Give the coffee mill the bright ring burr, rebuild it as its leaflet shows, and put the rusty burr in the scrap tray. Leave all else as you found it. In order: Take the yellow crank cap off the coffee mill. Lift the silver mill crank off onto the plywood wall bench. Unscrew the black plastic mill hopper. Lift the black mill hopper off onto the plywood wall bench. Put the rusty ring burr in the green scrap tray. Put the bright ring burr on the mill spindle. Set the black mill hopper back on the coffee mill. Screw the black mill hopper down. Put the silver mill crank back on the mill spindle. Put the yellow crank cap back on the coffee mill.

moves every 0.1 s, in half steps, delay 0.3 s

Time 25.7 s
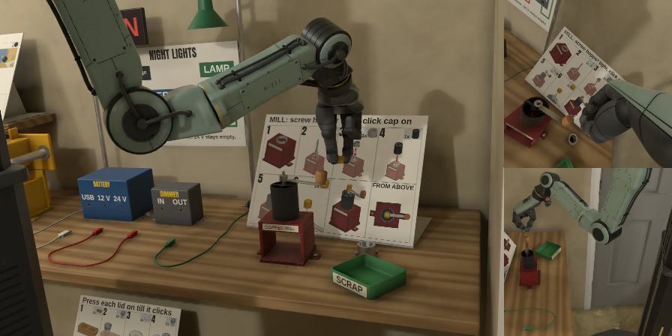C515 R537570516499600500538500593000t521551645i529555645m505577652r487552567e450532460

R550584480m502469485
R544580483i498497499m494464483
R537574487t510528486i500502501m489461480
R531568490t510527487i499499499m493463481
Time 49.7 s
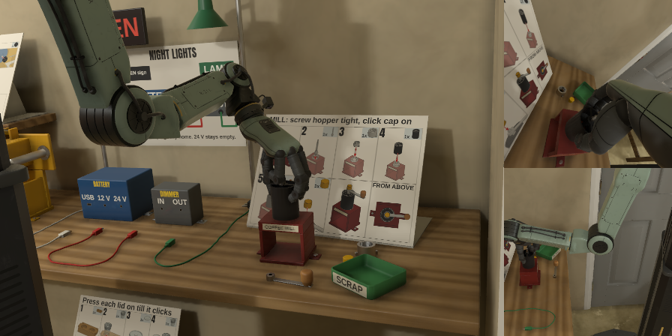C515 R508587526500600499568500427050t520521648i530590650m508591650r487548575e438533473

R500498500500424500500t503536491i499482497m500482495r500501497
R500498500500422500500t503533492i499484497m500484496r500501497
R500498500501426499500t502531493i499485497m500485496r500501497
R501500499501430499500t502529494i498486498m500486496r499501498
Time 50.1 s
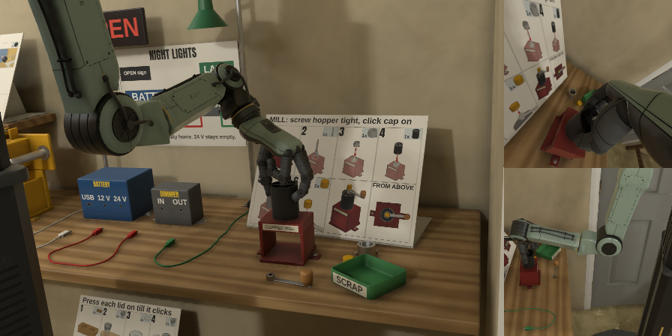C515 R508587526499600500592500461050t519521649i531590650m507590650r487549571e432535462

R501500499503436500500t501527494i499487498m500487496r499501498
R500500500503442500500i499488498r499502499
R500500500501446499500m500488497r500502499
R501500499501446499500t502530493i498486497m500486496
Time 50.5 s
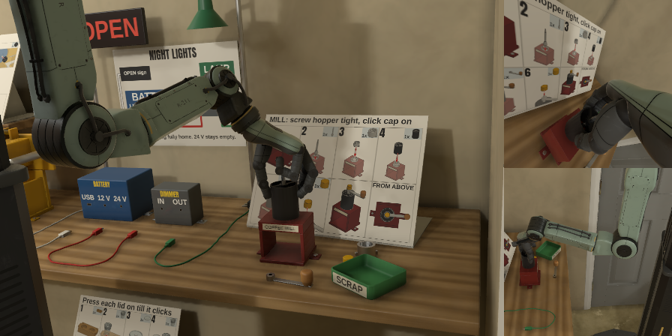C515 R508587526499600499599501513051t520520649i531590650m508590650r486550568e425536451

R501500499501448501500t502532493i498485497m500485496
R500500500501450501500t502533492
R501500501501448501500m499484496
R503500500501448501500
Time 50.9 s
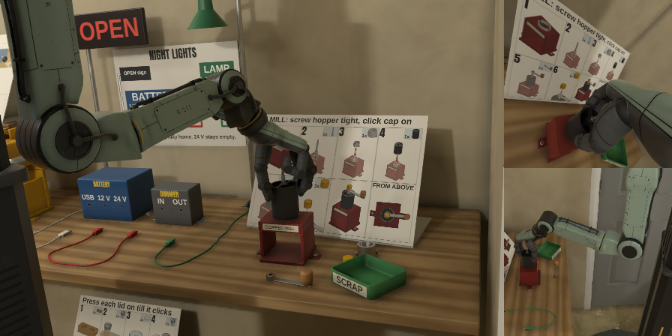C515 R507587526500600500585500552051t520520649i531590650m508590650r486552567e421535448

R503500500500448500500
R501500501500448500500
R501500501501446501500
R503500500500442503500
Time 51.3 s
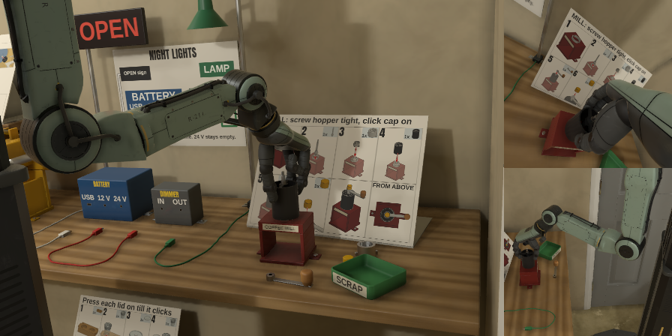C515 R507587526500600500559500581050t520520649i531590650m507590650r486552567e423536450

R503500500499436501500
R501500501500432500500t501532493m500486496
R501500501500424503500
R503500500500418503500
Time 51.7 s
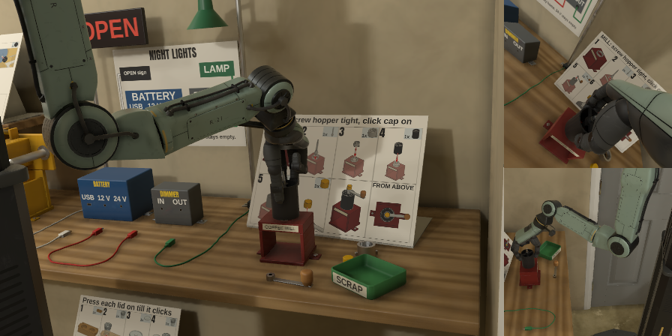C515 R507587526501600500518500598050t521520649i531590650m507590650r486552567e431535455

R503500500499412501500t500531493i499486497
R501500501499406501500
R503500503499422501500
R504498502498448504500
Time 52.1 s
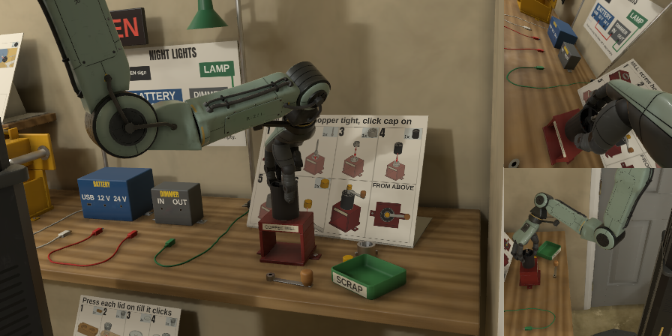C515 R507587526501600501466500594051t520520649i531590650m508590650r486552567e443534460

R501498501497472503500
hold
hold
Rt499527494i499487498m500487496
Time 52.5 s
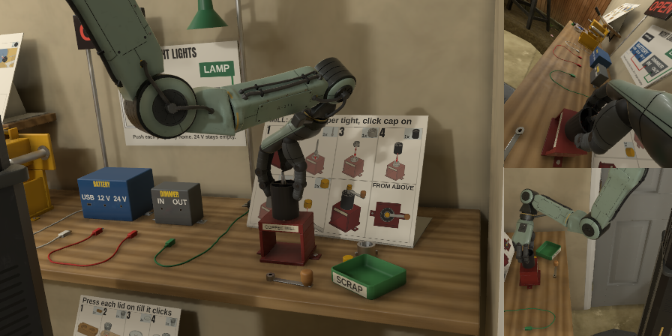C515 R507587526500600500424500565051t521520649i531590650m508590650r486552567e458529469

Rt500511499i499495500m500495499
Rt500499500i500501500m499500500
Rm500501500
hold
Rt499500500i500501500m500501500
R500500500500500500500t499498500i500502500m500502500
Rt499495500i500505500m500505500r500499502
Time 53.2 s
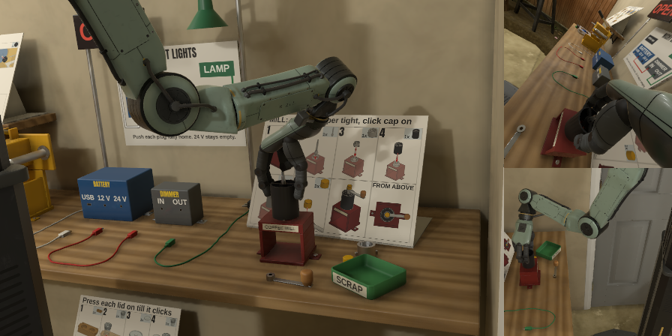C515 R508587526500600500424500565055t521518649i532592650m508592650r486552567e459528470

R500500500t499497500i499505500r500497507
Rt499499500i499502500m500502500r500497508
Rr500498508
R500500500500512500500t500502500r500499506
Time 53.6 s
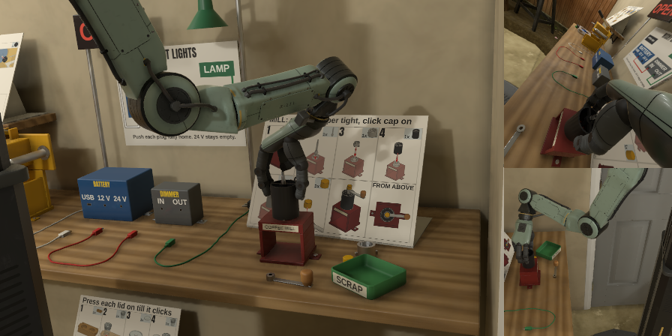C515 R508586526500600500424500565063t520514649i531596650m508596650r486550570e459528470

R500500500500530500500
R499500499500558500500t500501500
R499500499500582500500
R497500500500590500500
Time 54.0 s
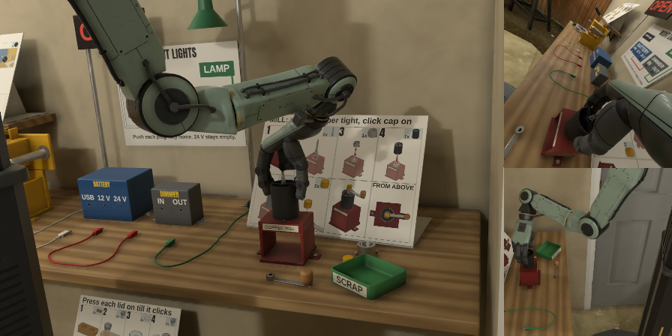C515 R508587526500600500431500573061t520516649i531596650m508596650r486548579e456529468

R499500499500588500500
R500500500501582499500
R500500500500574497500
R500500500500568497500
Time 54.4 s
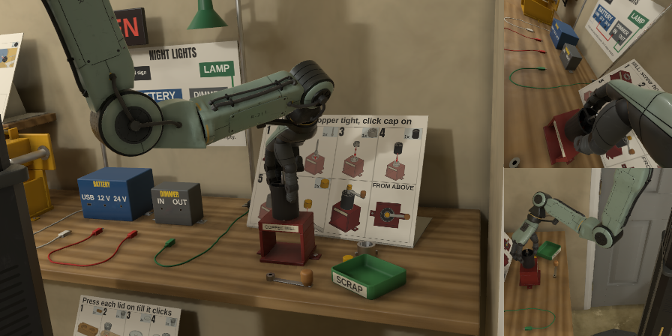C515 R508586526499600500488500599061t520516649i531596650m508596650r486548579e440534459

R499500501500564497500
R499500501500558497500
R500500500500554497500
R500502500500554500500
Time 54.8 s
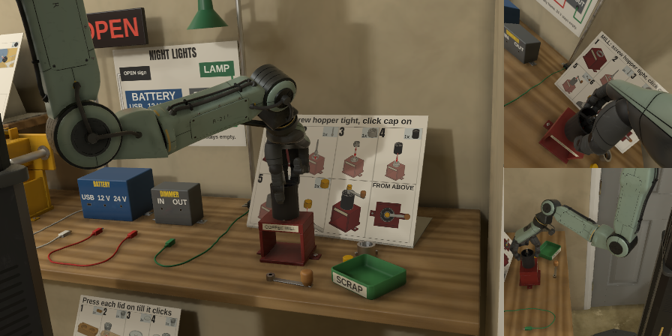C515 R508586526499600500541500591061t520516649i531596650m508596650r486548579e427536453

R500502500500552500500
R500500500499552499500
R500498500499550499500
R499500501499550499500
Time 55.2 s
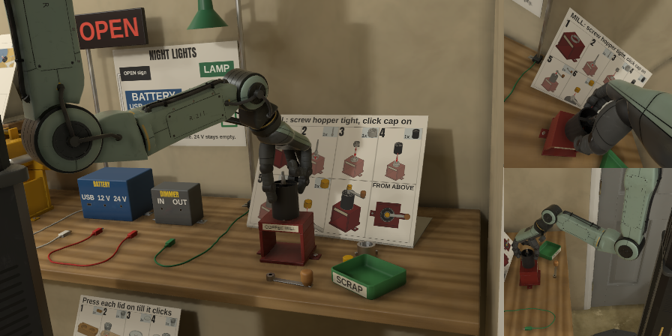C515 R508587526499600500574501567061t520516649i531596650m508596650r486548579e422535449

R500502500499554499500
R500500500500556500500
R501500501500554500500
R501500501500558500500
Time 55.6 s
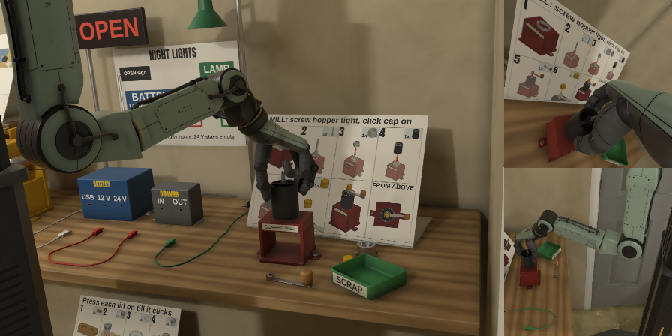C515 R508587526500600500594500533061t520516649i531596650m508596650r486548579e422536449

R499500501499566501500
R499500501499570501500
R500500503497574500500
R501500501499580501500
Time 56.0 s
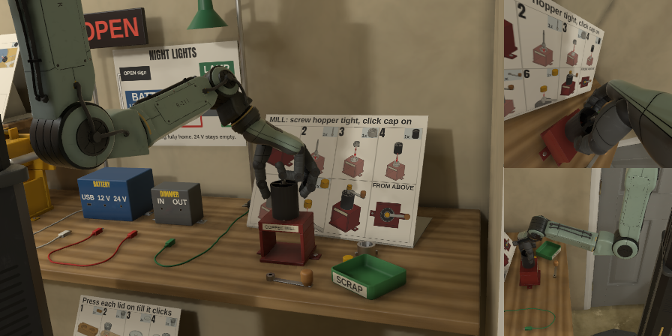C515 R508587526500600501599500488061t520516649i531596650m508596650r486548579e427536455

R501500501499572501500
R500500500497552503500
R499498501497530503500
R499498499499512501500
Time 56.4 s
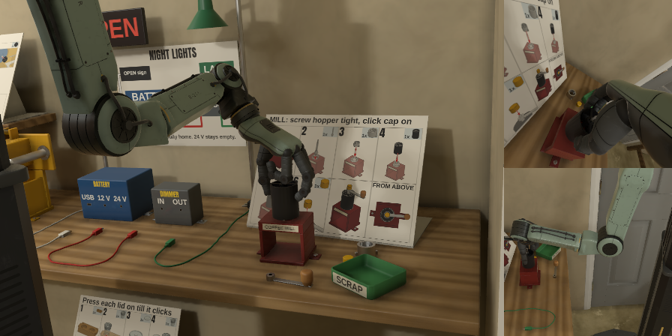C515 R508587526501600501577500436061t520516649i531596650m508596650r486548579e436534469

R499500499
hold
Rm500499500
Rt500504500i500496500m500495500
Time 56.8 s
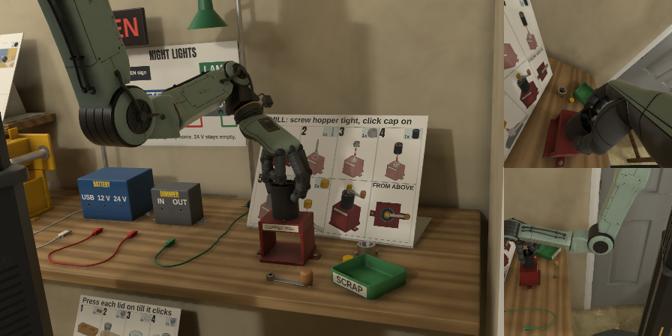C515 R508586526501600500568500426061t520516649i531596650m508596650r486548579e438533473

Rt500507500i500493500m500494500
Rt500505500i500495500m500494500
Rt500499500i500495500m500499500
Rt500509499i500496499m500494498
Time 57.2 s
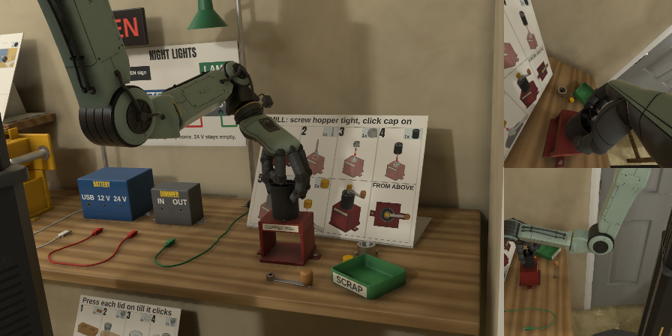C515 R508586526500600500568500427055t520519649i531593650m508593650r486548579e438533473

Rt501526495i499488498m500487496r500501497
Rt503541489i498481496m500480494r500500496
Rt504543487i498480495m499479493
R500498500501490501500t504544487i498478495m499477493r500500497
R500498500501476501500t504542487r500500497
R500498500500454500500t503540488i498479495m500479493r500501497
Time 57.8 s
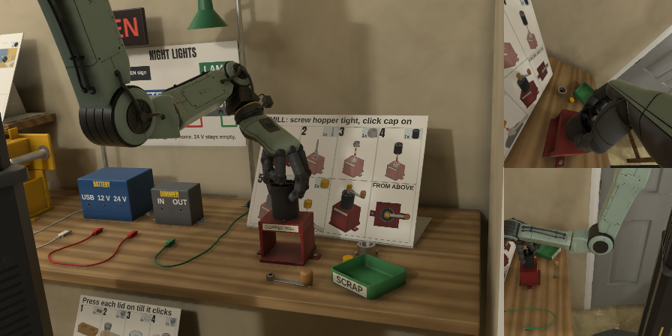C515 R508587526500600500568500427050t520521649i531590650m508591650r486548576e438533473

R500498500500430500500t503537490i498482496m500481494r500501497
R500498500503420500500t502531492i498485497m500484495r500501497
R500498500503424500500t502528494i498486498m500485496r500501497
R500500500501430499500t502526495i498488498m501486497r500501497
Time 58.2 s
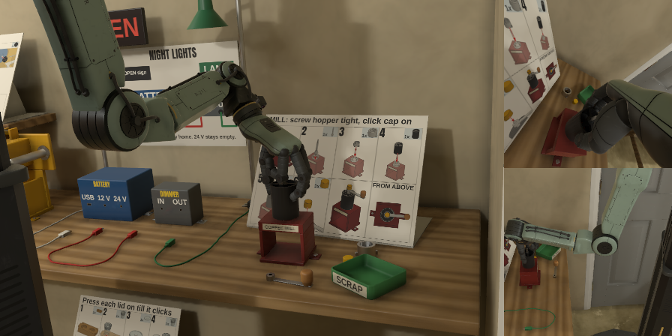C515 R508586526499600499585500447049t520521649i531589650m507590650r486549572e433535464

R500500500501434499500t501525495m501487497
R500500500503440500500t501524495i499489498m500488497r500501498
R500500500503444500500t501523495m500488497r500501499
R500500500501444499500t501526495m500487497
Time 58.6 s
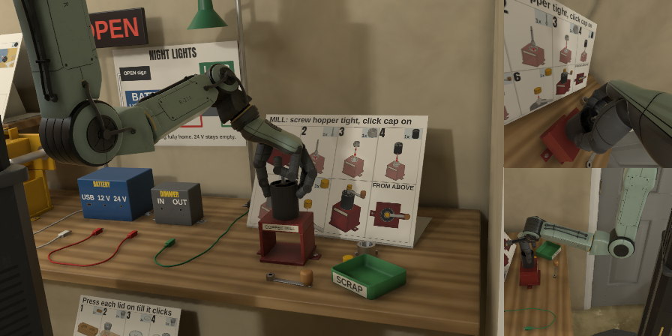C515 R508586526499600499600501495050t520520649i531589650m507590650r486550569e427536454

R500500500501446499500t502529494i499487498m500486496
R500500500501450501500t502531492i498486497m500485495
R500500500501450501500
R500500500500448500500t502531493
